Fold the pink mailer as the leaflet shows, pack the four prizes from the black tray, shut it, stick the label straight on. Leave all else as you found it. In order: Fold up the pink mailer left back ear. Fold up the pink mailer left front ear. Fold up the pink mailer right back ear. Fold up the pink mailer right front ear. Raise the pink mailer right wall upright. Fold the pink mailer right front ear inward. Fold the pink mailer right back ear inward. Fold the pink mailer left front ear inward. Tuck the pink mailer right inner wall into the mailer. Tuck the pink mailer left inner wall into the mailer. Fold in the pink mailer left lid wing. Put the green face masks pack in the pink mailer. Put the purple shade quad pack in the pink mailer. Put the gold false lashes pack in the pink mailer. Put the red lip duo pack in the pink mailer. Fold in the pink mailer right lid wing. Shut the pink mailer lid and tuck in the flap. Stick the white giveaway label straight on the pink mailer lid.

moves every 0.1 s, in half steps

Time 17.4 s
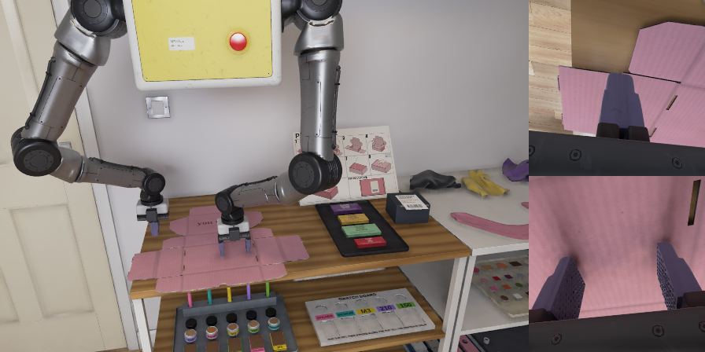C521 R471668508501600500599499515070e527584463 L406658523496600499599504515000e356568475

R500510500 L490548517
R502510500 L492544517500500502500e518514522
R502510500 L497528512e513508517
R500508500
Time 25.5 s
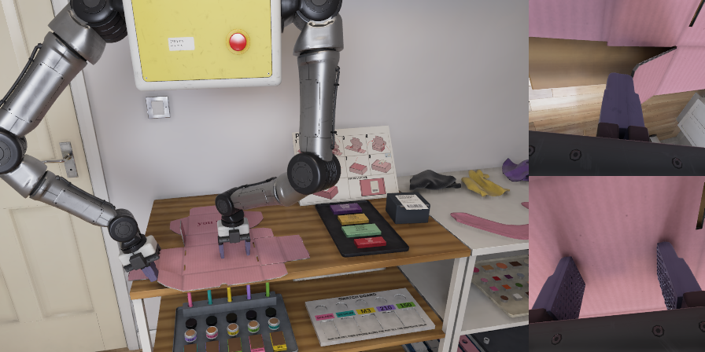C521 R471670508500600500599500515070e527584464 L418663473534594505593465514000e351558451

L543470508500500502500
L557476509497500516500
L569488512496500522500e556538485
L569500512496500524500e565546490
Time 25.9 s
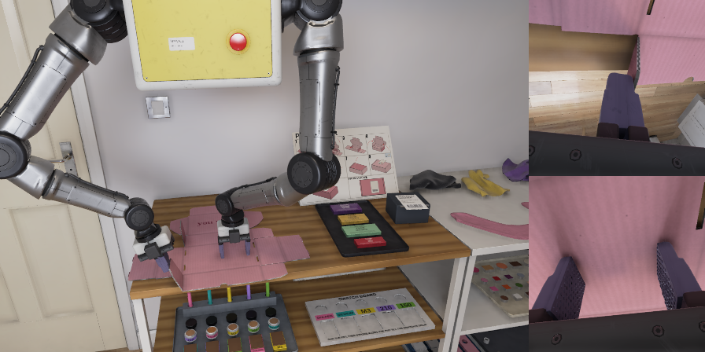C521 R471670508500600500599500515070e526584464 L428657475527596504595473514000e357562448

L559510511498500522500e571546494
L557522509498500518500e572544498
L547532508
L538538505500500500500
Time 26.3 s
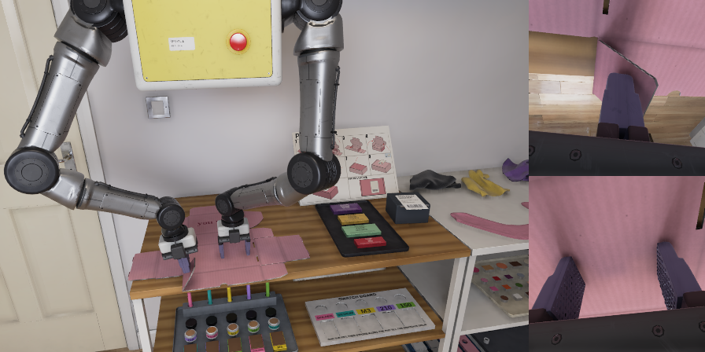C521 R471670508500600500599500515070e526584464 L441661477515599503598485515000e371571448

L522536504501500492500
L514530503501500488500
L506522501501500488500
L502514500501500490500
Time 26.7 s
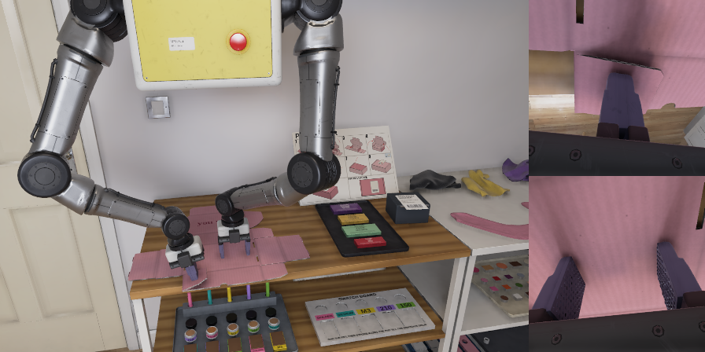C521 R471670508500600500599500515070e526584464 L444668477522598503596478514000e374573450

L500506500
L498500500500502500540
L494480499502514502540
L490458497504528504540
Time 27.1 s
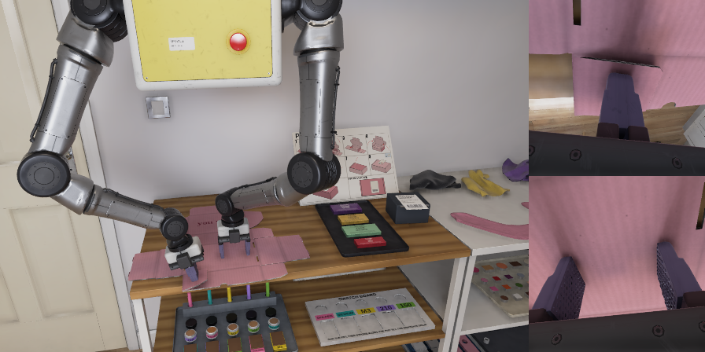C521 R471670508500600500599500515070e526584464 L444667477523597503597476510000e373573450

L486448497504534504540
L482450496504536504540
L476452496504536504540
L474452498503534506540e457482528
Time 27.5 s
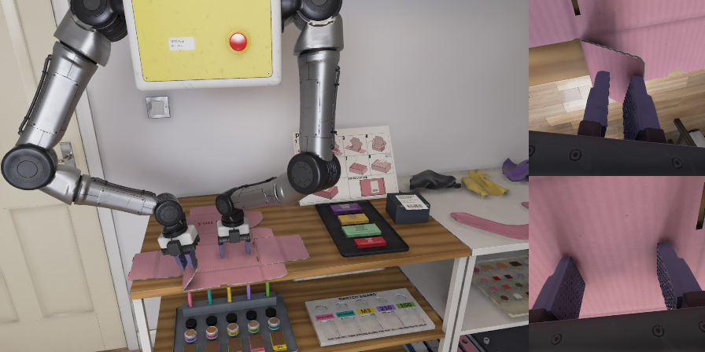C521 R471670508500600500599500515070e526584464 L441656476521598500597480485022e364569454

L474454500503534506540
R502510500500500500460 L477458506504536504533
R502488500500500498460 L490470521504536504500
R504462502500500498460e517498491 L507482539503534506500
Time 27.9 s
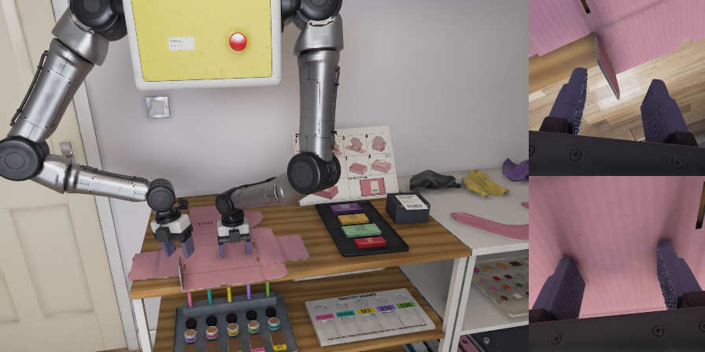C521 R471669508501600500599499515070e527584463 L436647478517599498590484460058e357567461

R513446511 L522496546504534504500
R526452520500500498460 L528506547502536504500
R535468533500500498460 L526510547503536506500
R542484542500500498460 L526510547503534506500
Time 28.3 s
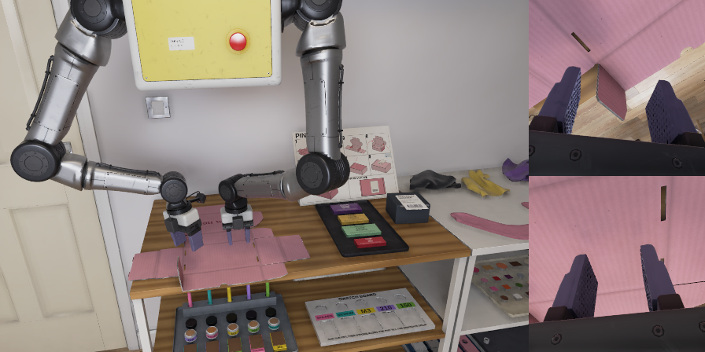C521 R474660511501600500599499515044e532584462 L440647486513599497579488440064e362571471

R548496546500500498461 L526510547504534504500
R548500545 L526510547504536504500
R548498546 L526512545504534504500
R548498545500500498500 L524516544504534504500
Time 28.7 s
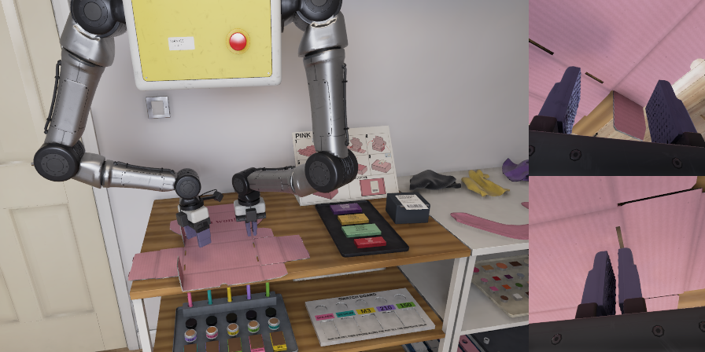C521 R484659521502600500599498515008e538584467 L446649496508600497561493421064e368575482

R548498546 L521526538503534506500
R546500546 L515538530503536506500
R548500545500500498500 L511546517504536504500
R548500545 L503550508504534504500
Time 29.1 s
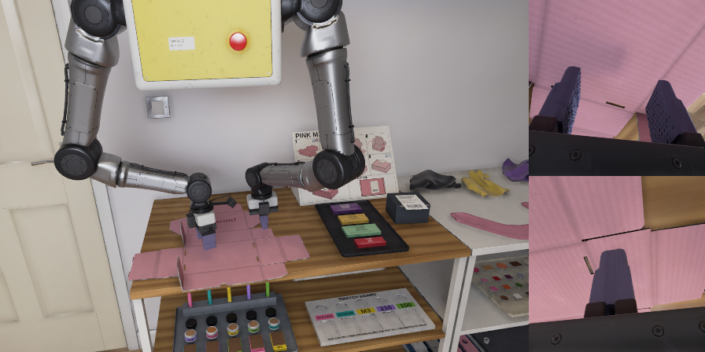C521 R496658532504600501599496515000e544584473 L450657504503600498536497407064e375578490

R546502544500500498500 L500554502504534504500
R544510542 L500552500504532504500e526506524
R532530529500500498500 L500540500502520502500
R516546518 L498528500
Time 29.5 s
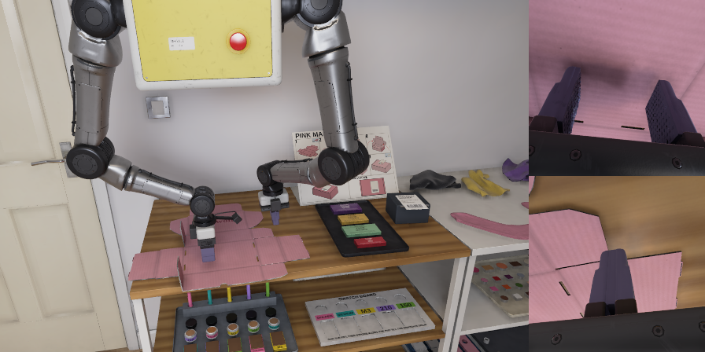C521 R505661540505600501599495515000e547584479 L450667504500600500515500401064e381579495

R506534505 L498518498
R502512500 L500514500500500500500
L500512502
L500514500
